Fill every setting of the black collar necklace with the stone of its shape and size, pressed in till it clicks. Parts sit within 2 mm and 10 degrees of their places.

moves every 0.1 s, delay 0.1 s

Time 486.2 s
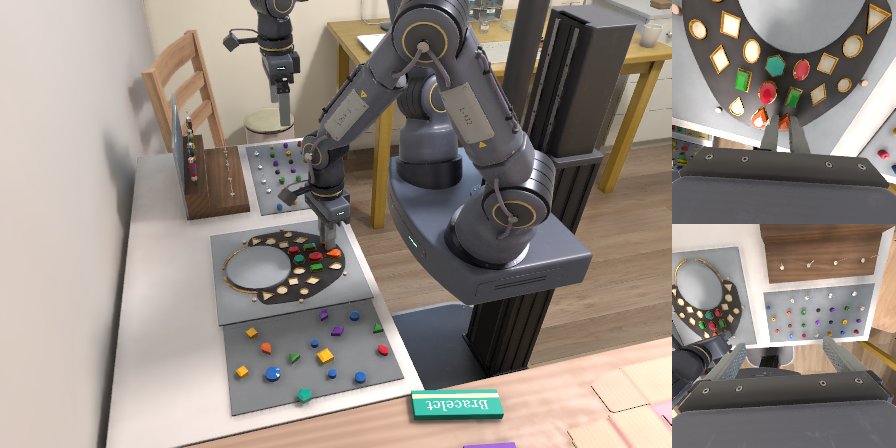C538 R472620501500600500475500597110e532543548 L497673455501600500453500588016e534552426

L501498500
L501493500
L500488499
L499484494500497500500
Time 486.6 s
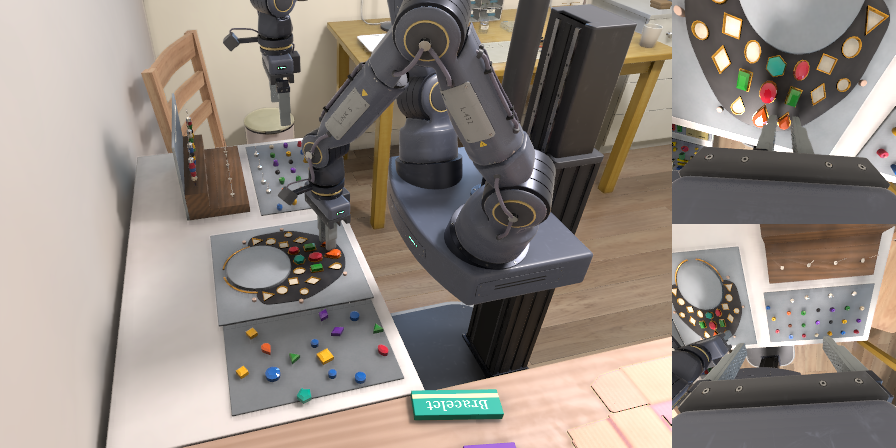C538 R472620501500600500475500597110e532543548 L497672455501600500453500588020e535551425

L496483487500492500500
L491488474500484500500
L486496461500476500500
L483499452500471500500
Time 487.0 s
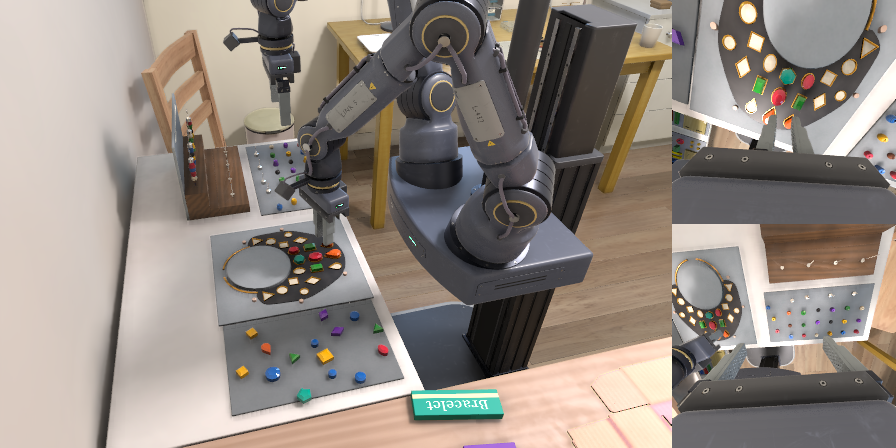C538 R472620501500600500475500597110e532543548 L494666447501600500438500579020e539549420

L483500449500469500500
L482500448499468501500
L482499449499469501500
L482499448500468500500
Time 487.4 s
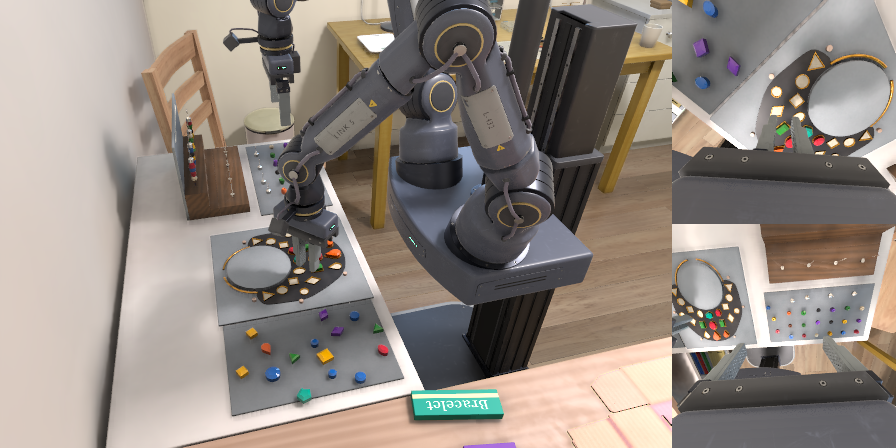C538 R472620501500600500475500597110e532543548 L486666425500600500409500542020e539551414

L482500448500469500500
L482501448500469500500e489511486
L482501449499469500500e487513486
L484502454499471500500
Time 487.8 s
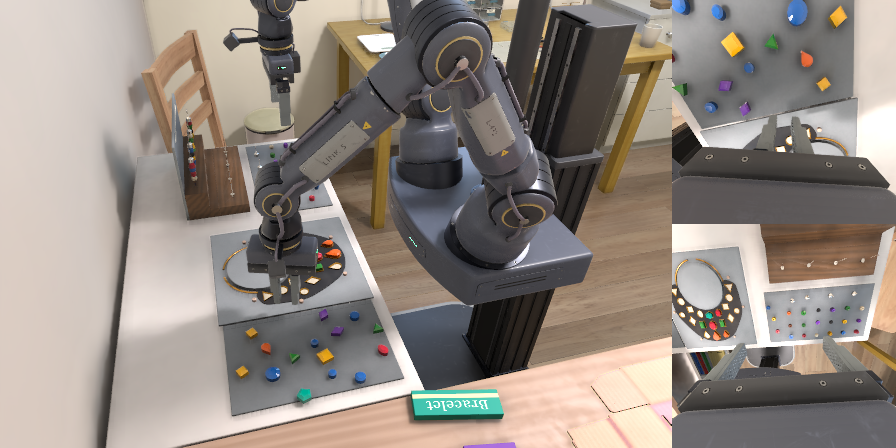C538 R472620501500600500475500597110e532543548 L478666402501600501400501495020e534555408

L487501463500477501500
L492501475500485501500
L496500488499492500500
L499500496
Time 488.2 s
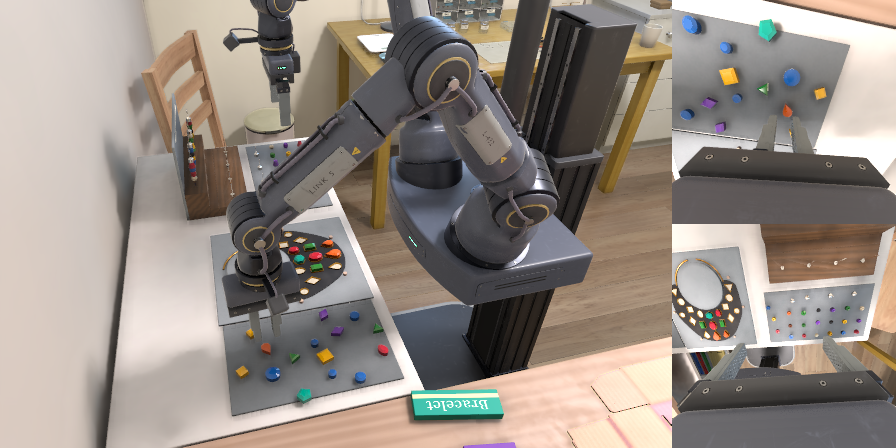C538 R472620501500600500475500597110e532543549 L473667388500600501406500466020e531558405

hold
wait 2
L500499501
hold
L501501501500500500507
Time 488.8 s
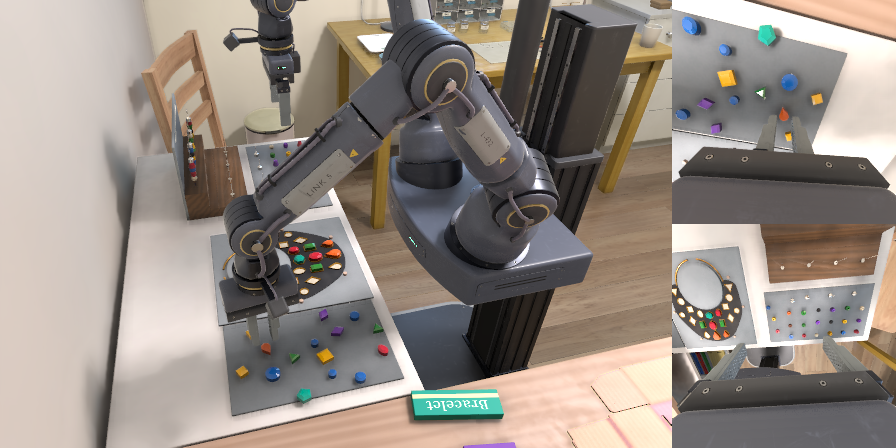C538 R472620501500600500475500597110e532543548 L472667387500600500407500464020e530559405

L501503500
L501506500
L501508501
L501510501500499500500
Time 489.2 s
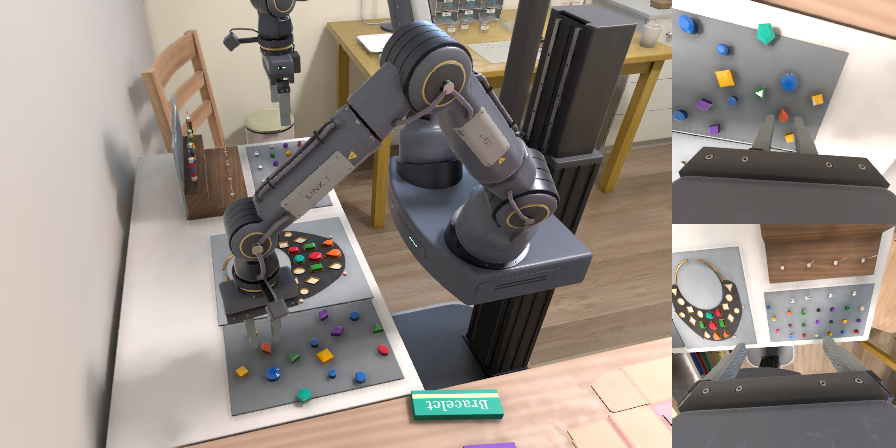C538 R472620501500600500475500597110e532543548 L472669387500600500407500464027e529560405

L501510500
L501507500
L501504500
L500502500
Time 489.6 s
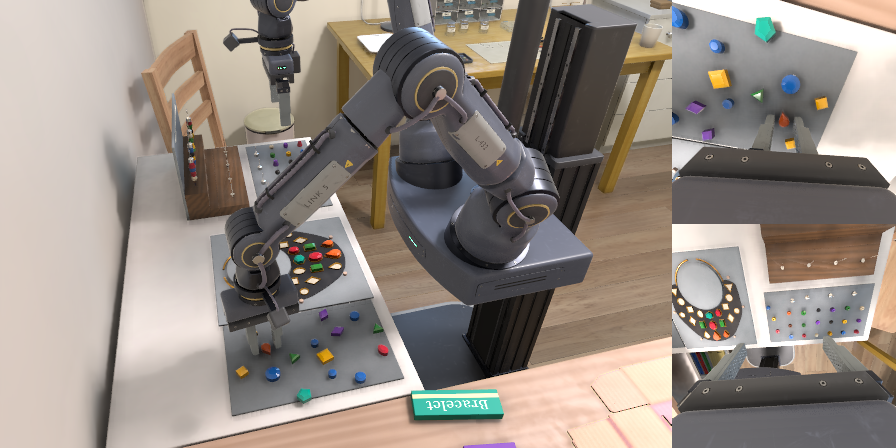C538 R472620501500600500475500597110e532543548 L472673387500600500407500463027e527562405

hold
hold
hold
L501500501500500501473
hold
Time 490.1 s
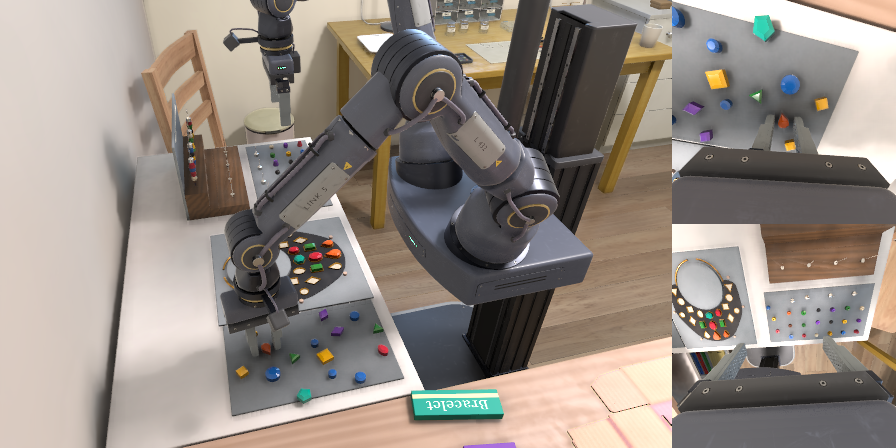C538 R472620501500600500475500597110e532543548 L472673387500600500407500463027e527562405

L501499500
hold
hold
hold
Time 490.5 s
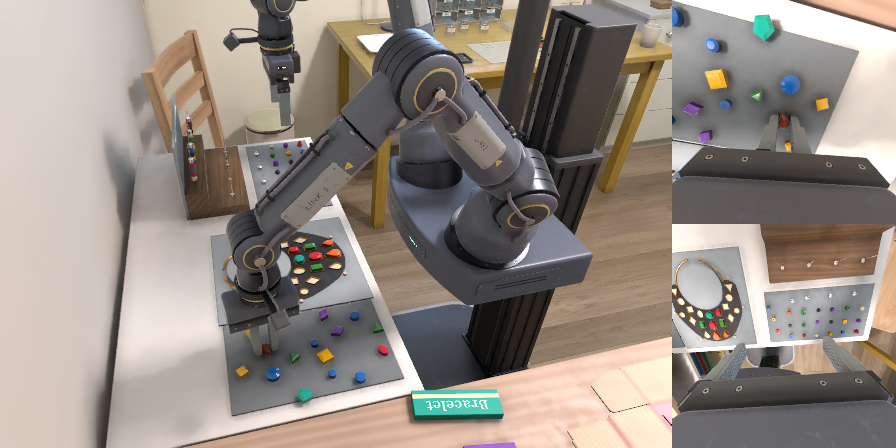C538 R472620501500600500475500597110e532543548 L472674387500600500407500463015e527562405

hold
hold
L501493500
L501486501500501500500
L503482505500505500500
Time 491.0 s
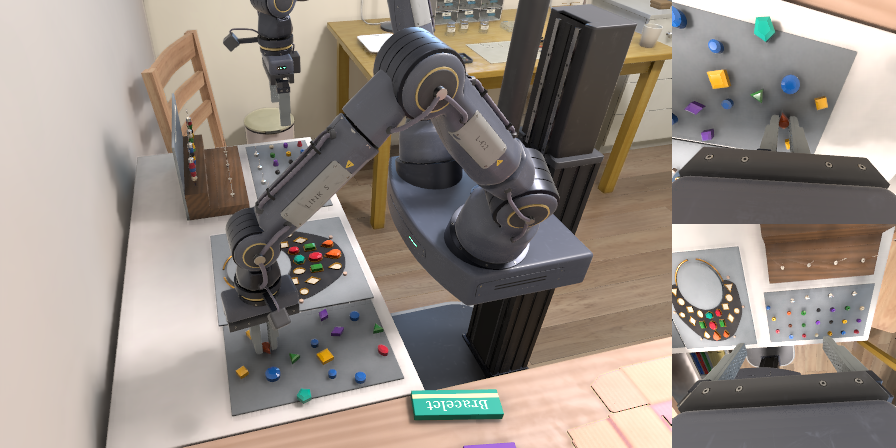C538 R472620501500600500475500597110e532543548 L472672387500600500407500463014e528561405

L507483511500511500500
L513488521500523500500
L518495530500533499500
L522499537500539499500
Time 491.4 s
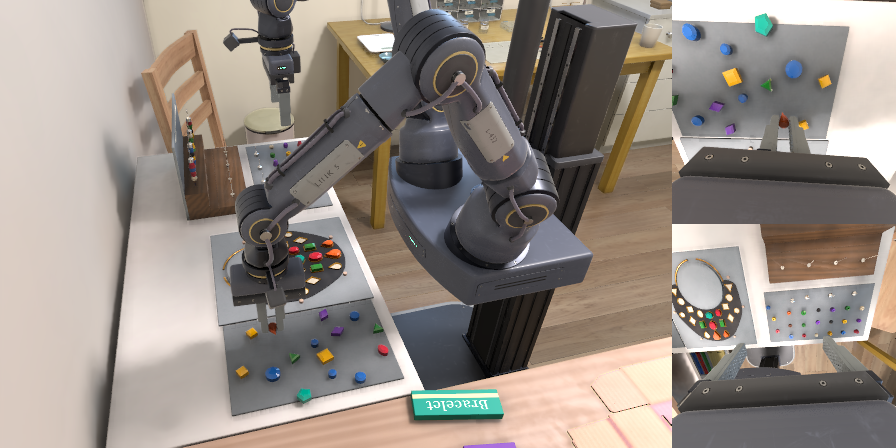C538 R472620501500600500475500597110e532543548 L476666393500600500401500488014e533556406

L524500541500543500500
L524499540500544500500
L524499540500545500500
L524500540501544500500
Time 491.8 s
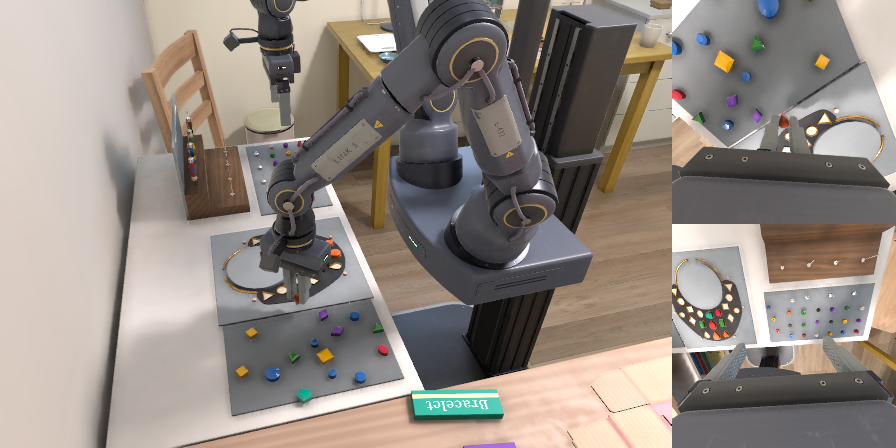C538 R472620501500600500475500597110e532543548 L487666413500600500419500559014e541551408

L523500540501543499500
L523500540500543499500
L523501540500543500500
L520504534500537500500
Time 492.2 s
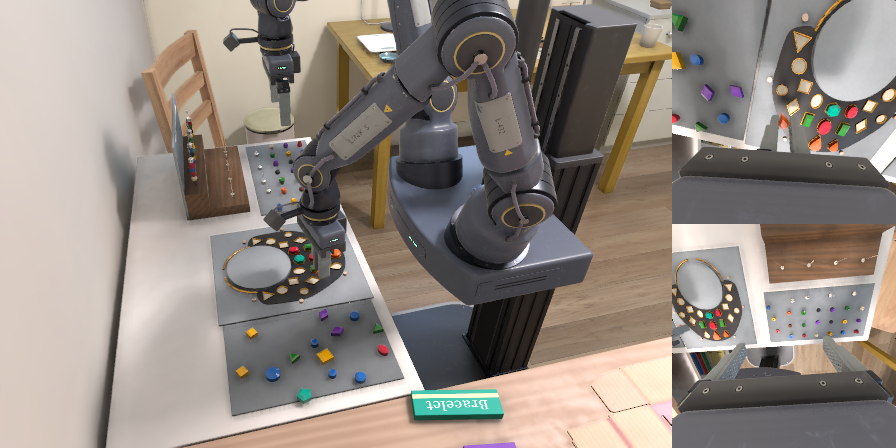C538 R472620501500600500475500597110e532543548 L497666431500600500472500596014e544549409

L517507527500529500500
L510509516500517500500
L505509507501508500500
L502507502
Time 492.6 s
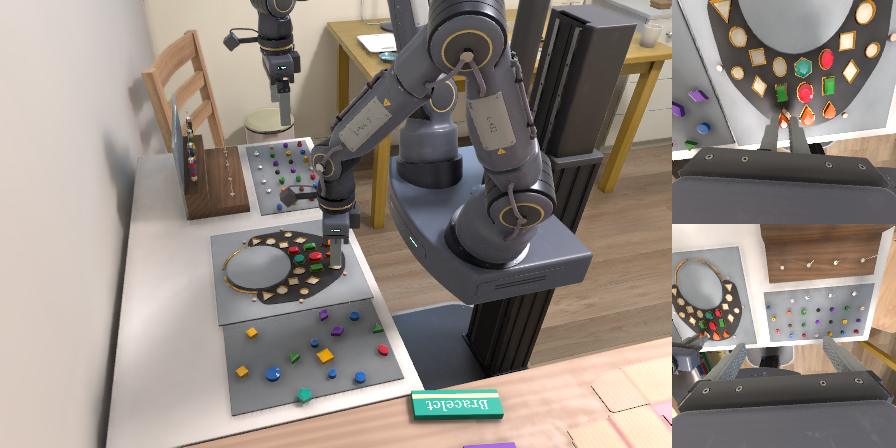C538 R472620501500600500475500597110e532543548 L502670438501600500502500600014e541550411

L501504500500500500500
L501502500
hold
hold
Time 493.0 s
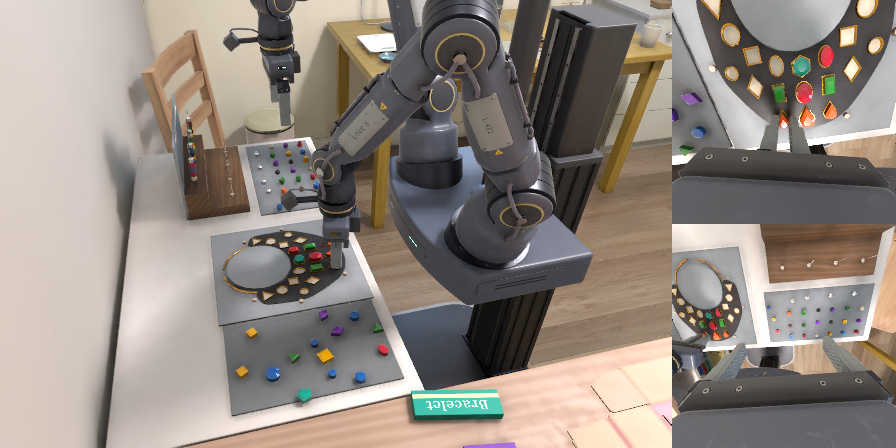C538 R472620501500600500475500597110e532543548 L502671439501600500502500600014e540550412

hold
L501501500
L501502500
L501502500
L501503500
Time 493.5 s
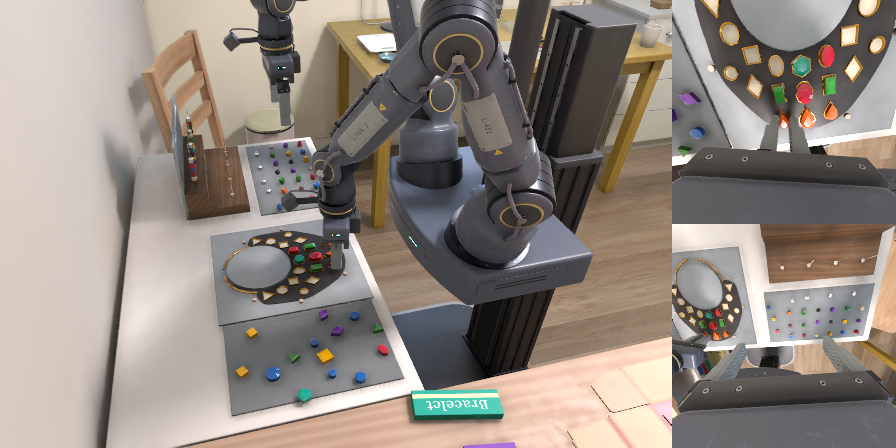C538 R472620501500600500475500597110e532543548 L502672439501600500502500600014e540550412

L501505499
L501507499
L501510499
L501513499
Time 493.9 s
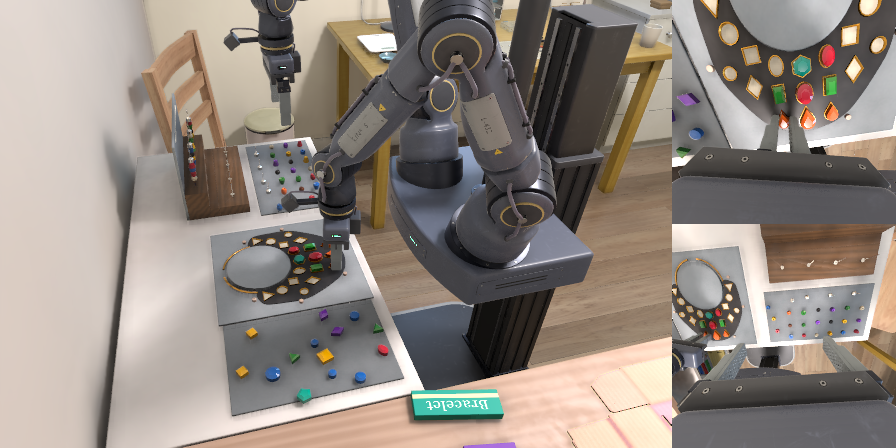C538 R472620501500600500475500597110e532543548 L502673439500600500502500600014e539551412

L501513500
hold
hold
L501505500500500500512
L501500500
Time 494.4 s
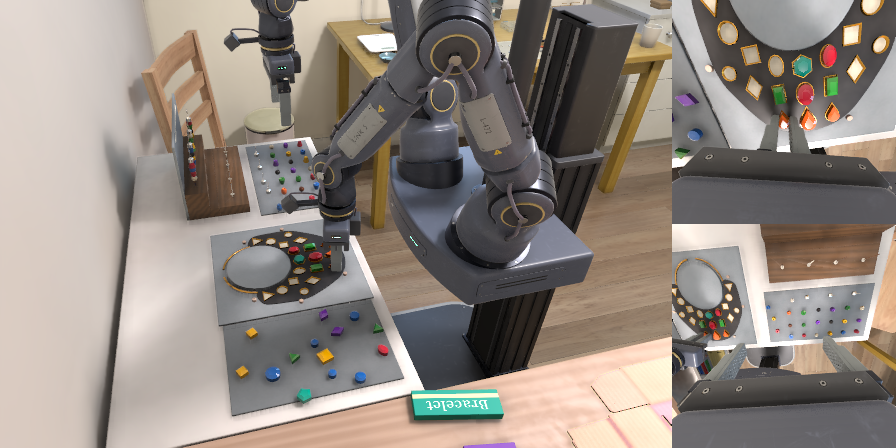C538 R472620501500600500475500597110e532543548 L502673439500600500502500600014e538551413

L501499500
hold
hold
L501498500
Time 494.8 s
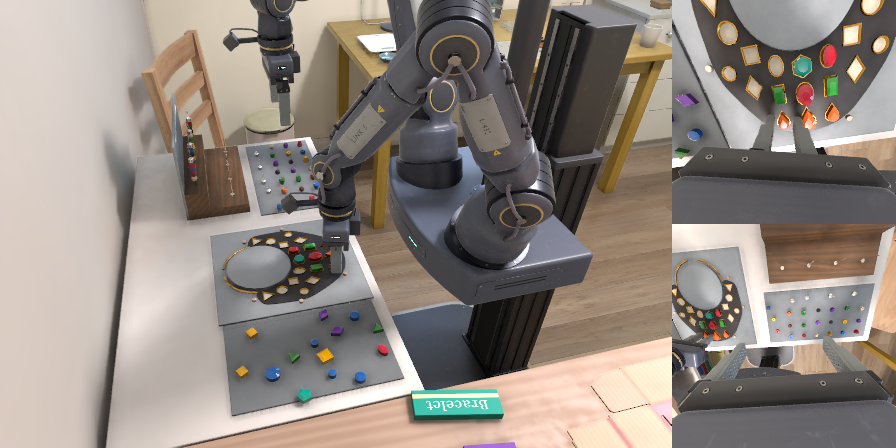C538 R472620501500600500475500597110e532543548 L502673439501600500502500600026e539551412

L501493500
L501487498
L503484491
L506484480500501500500
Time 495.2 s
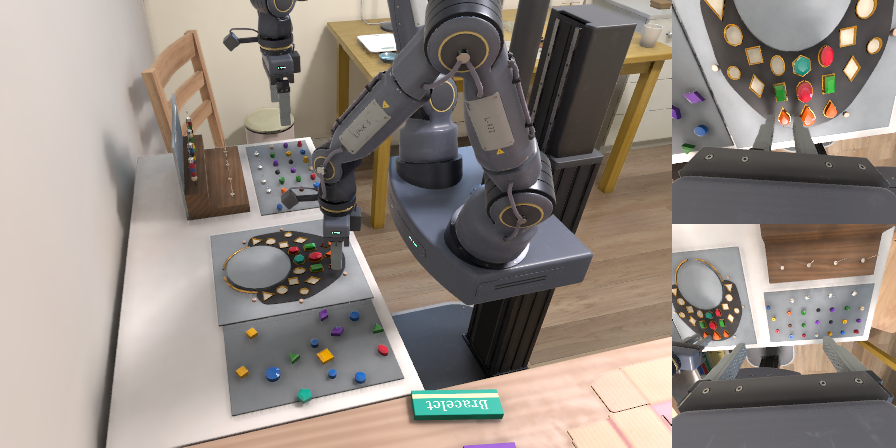C538 R472620501500600500475500597110e532543548 L502670438500600500502500600026e541550412

L511490462500503500500
L515496446500504500500
L516500440500504500500
L515502445500504500500
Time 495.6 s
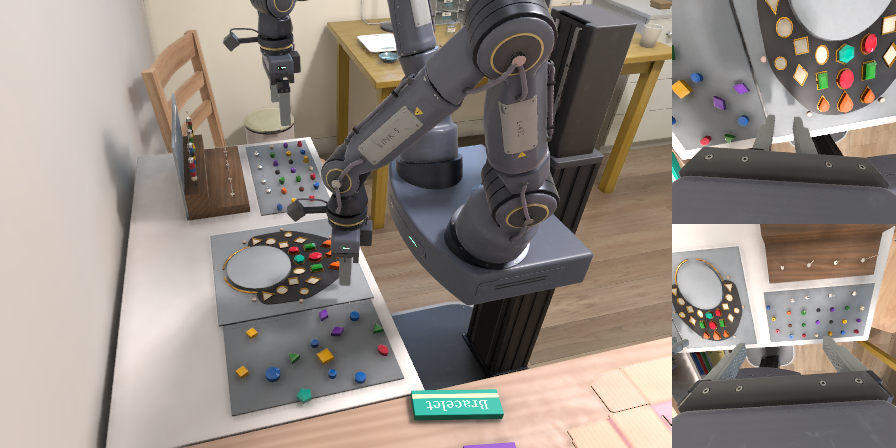C538 R472620501500600500475500597110e532543548 L507666419500600500507500600026e553547403

L511502463
L506501481499501500500
hold
L501500499
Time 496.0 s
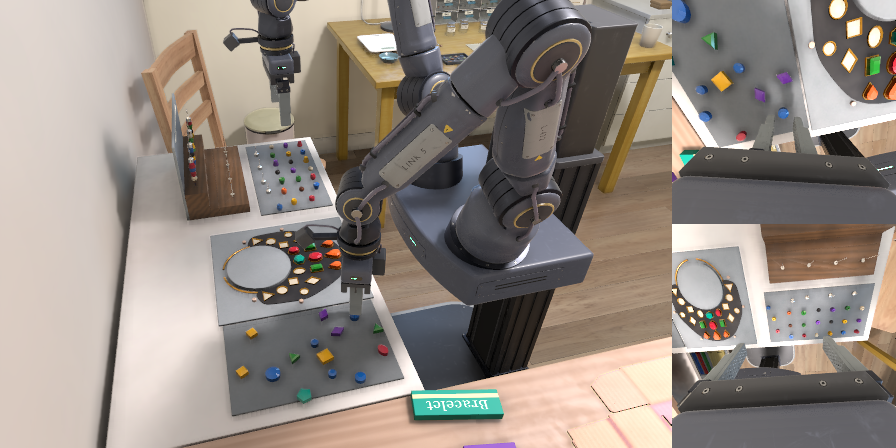C538 R472620501500600500475500597110e532543548 L511667405500600500510500600026e559547398

hold
hold
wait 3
L500500501
hold
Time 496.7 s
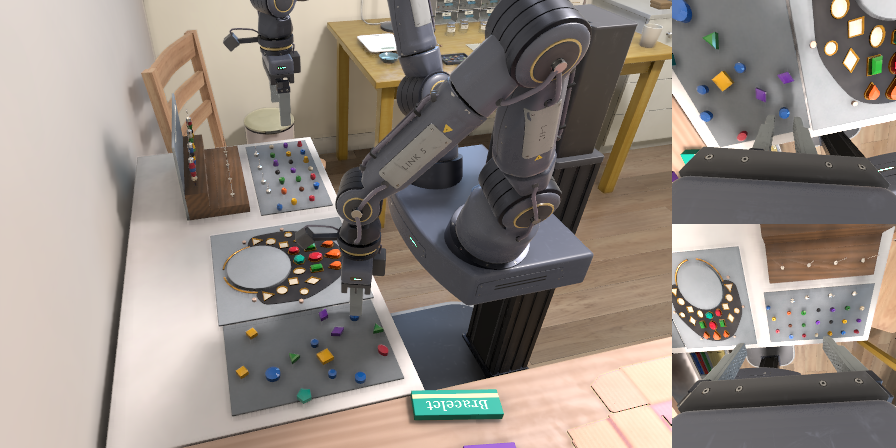C538 R472620501500600500475500597110e532543548 L511667405500600500510500600026e559547398

hold
hold
L501502500500501500500
L501505500500502500500
L501508500500502500500
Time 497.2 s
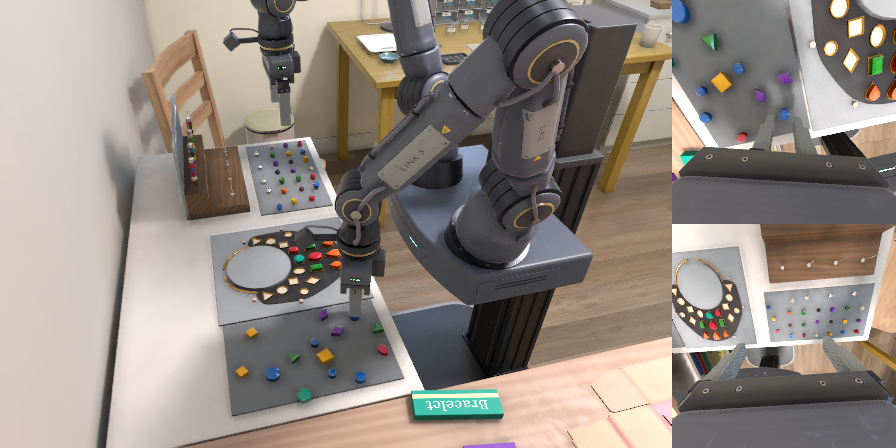C538 R472620501500600500475500597110e532543548 L510668405500600500511500599026e558548397

L501509500500503500500
L501509500
L501509500
L501506501
